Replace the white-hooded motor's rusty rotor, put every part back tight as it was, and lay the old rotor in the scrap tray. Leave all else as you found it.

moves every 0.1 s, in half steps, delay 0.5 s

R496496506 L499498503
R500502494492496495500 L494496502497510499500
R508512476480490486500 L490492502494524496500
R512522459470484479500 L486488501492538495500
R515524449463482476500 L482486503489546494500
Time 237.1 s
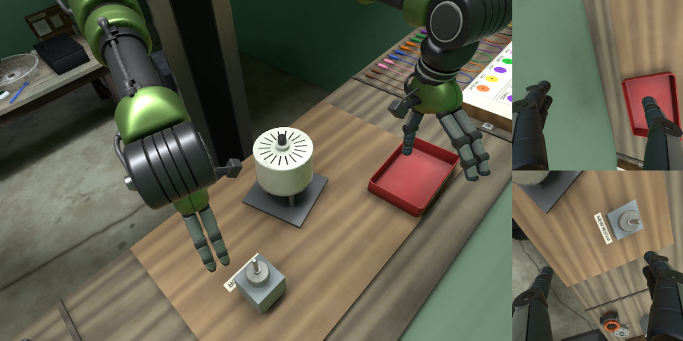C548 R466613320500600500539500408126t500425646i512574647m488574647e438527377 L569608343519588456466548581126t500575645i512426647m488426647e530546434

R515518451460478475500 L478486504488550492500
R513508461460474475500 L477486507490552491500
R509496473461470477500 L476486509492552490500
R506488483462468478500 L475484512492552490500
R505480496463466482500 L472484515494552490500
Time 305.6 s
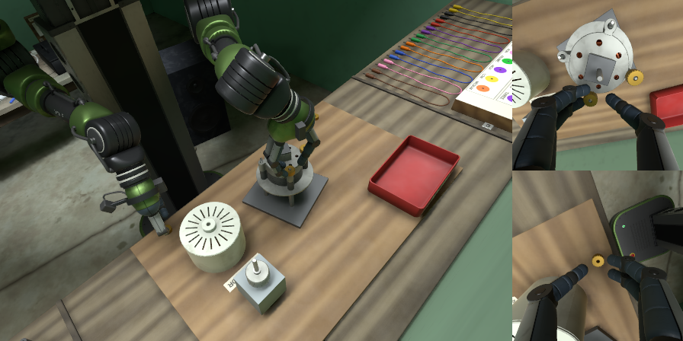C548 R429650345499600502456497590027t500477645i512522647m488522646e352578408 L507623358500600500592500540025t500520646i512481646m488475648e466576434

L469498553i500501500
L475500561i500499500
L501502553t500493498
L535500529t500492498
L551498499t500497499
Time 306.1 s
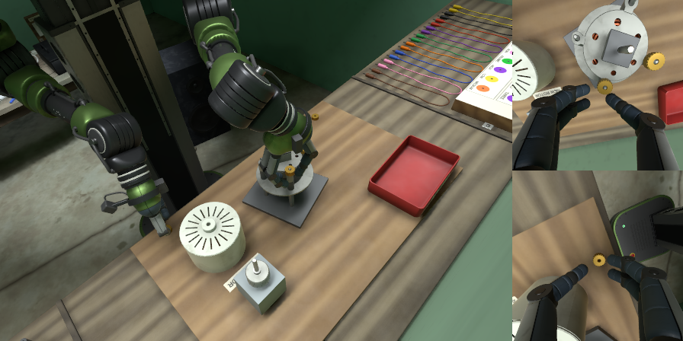C548 R430650345499600503456497590027t500477645i512522647m488522646e353578408 L504623352500600500591500540022t500521646i512481646m488482646e466573428

L546500474
L536500454t500501500
L527498447m500507499
L493498454m500507499
L459498471i500509499m500502500
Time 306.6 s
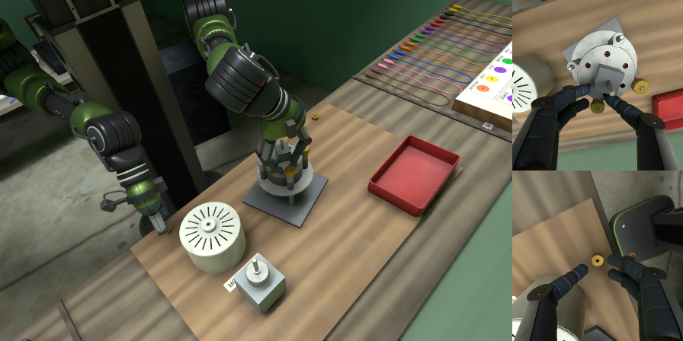C548 R430650346499600502456497590027t500477645i512522647m488522646e352578408 L504623361500600500592500540021t500520645i512481646m488481646e464576437

L449498502i500508499
L458498531i500503499m500499500
L468498551i500500499
L475500561t500498500i500499500
L501502551t500493499
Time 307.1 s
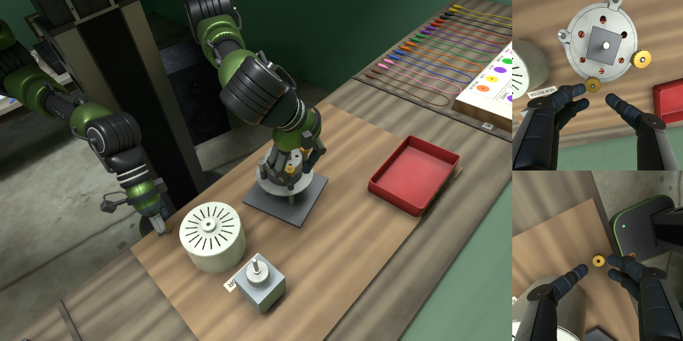C548 R430650345499600503456497590027t500477645i512522647m488522646e353578408 L508623353500600500591500540023t500520645i512478647m488482647e467573429

L536500531t500492499
L549498500t500497499
L546500474
L536500454t500501500
L527498447m500507498
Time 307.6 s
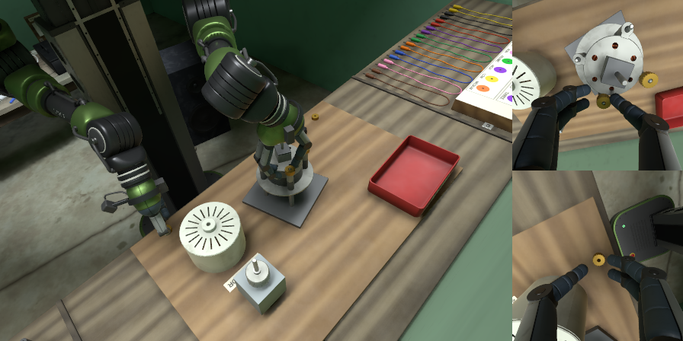C548 R430650345499600502456497590027t500477645i512522647m488522646e352578408 L501623359500600500592500540025t500524646i512482646m488481647e464576434

L493498454m500507498
L459498471i500509498m500502499
L449498502i500508498m500500501
L458496531i500502499
L468498551
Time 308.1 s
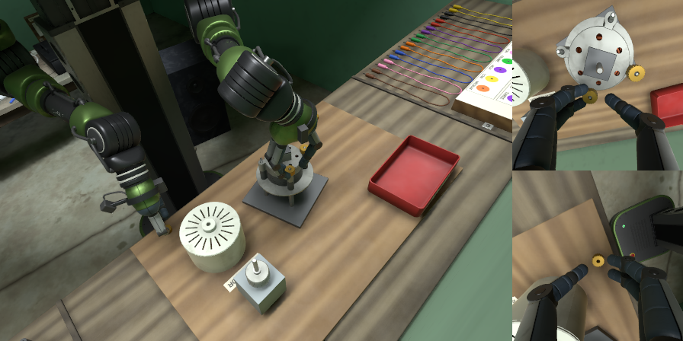C548 R430650345499600503456497590027t500477645i512522647m488522646e352578408 L508623357500600501592500540025t500519645i512475648m488478647e466575433

L475500561
L501502551t500493499i500499501
L536498531t500492498
L549498500t500497499
L546500474
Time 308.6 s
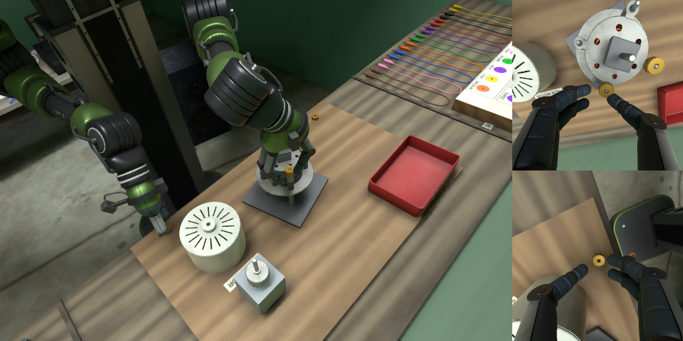C548 R430650345499600503456497590027t500477645i512522647m488522646e352578408 L503623354501600499591499540026t500525646i512482646m488481647e465574430

L536500454t500501501m500503499
L527500447m500507498
L493498454i500503499m500507498
L459498471i500509498m500502499
L449498502i500508498
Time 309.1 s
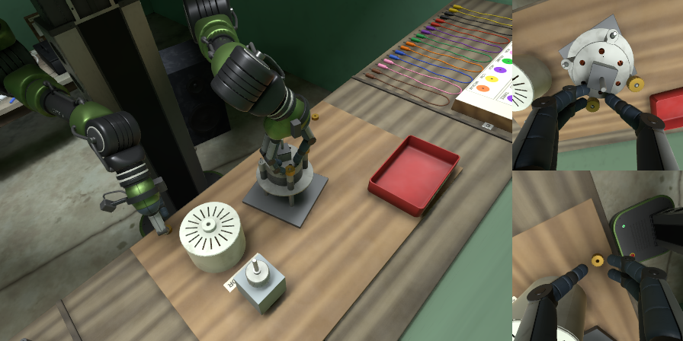C548 R429650345499600502456497590027t500477645i512522647m488522646e352578408 L505623360500600500592500540023t500519645i512481647m488476648e465576436

L458498531i500502499m500499500
L468498551
L474500560t500497499i500499500
L501500551
L536498531t500492497
